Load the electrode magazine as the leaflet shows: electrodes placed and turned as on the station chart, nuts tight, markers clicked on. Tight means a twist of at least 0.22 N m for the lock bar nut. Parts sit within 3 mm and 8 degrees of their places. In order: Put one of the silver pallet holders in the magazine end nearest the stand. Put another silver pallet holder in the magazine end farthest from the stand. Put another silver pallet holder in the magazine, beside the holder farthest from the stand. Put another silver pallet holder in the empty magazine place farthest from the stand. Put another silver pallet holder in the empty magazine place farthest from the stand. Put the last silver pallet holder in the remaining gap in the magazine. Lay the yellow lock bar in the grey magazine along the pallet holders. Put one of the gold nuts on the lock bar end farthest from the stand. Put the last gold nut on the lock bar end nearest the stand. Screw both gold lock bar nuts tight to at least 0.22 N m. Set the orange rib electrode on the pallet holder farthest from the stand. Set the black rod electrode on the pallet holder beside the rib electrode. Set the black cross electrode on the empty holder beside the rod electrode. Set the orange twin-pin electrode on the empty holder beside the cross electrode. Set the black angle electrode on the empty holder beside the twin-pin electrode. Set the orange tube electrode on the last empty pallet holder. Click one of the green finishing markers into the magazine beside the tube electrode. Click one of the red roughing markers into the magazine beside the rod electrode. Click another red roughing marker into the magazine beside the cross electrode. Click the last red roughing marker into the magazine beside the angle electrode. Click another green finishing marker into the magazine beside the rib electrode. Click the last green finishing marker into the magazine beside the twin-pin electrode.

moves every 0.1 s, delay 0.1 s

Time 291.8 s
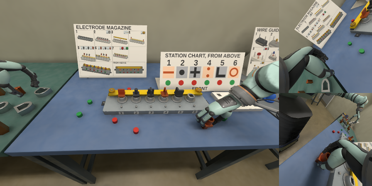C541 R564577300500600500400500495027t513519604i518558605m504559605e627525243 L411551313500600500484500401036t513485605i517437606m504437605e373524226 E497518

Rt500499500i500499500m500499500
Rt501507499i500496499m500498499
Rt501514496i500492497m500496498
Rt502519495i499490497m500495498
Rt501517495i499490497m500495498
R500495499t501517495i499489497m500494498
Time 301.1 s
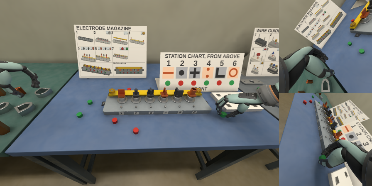C540 R582574312500600500421500562013t513527604i518552605m503553606e630526232 L411552313500600500484500401036t513485605i517437606m504437605e373524226 E497518

R452484519500480500500e480487548
R453495519500480500500
R466503514501485500500t501509497i500494498m500495498
R479508507501491500500t501510497
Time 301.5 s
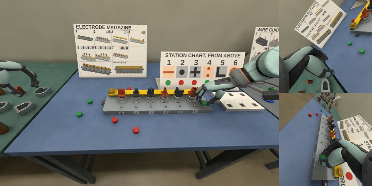C541 R564570319500600499407501538013t513527604i518552605m503553606e623521249 L412551313500600500484500401036t513485605i517437606m504437605e373524225 E497518

R491506502t501511497i499493498
Rt501509497i499495498
R500499499500500501500t500507498i499496499m501496499
hold
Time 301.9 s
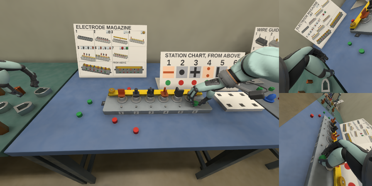C541 R561572321500600500406500535013t513527604i518552605m503553605e621521252 L411551313500600500484500401036t513485605i517437606m504437605e373524226 E497518

hold
R501500499m500496498
R501502498
R501503498
